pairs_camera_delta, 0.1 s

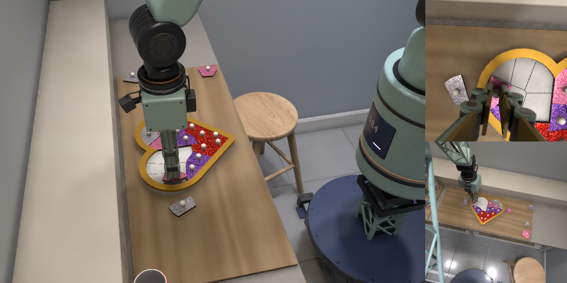R -92 57 965, 1 72 70, -12 -69 71, 12. Base. Camera 783, -1 -72 -70

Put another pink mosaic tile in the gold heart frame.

position x=+0 y=+6 z=+6 rotation rx=-0.1 ry=-0.1 rz=+0.1 grip=-12 | base forward=+0 left=+0 turn_left=+0.0
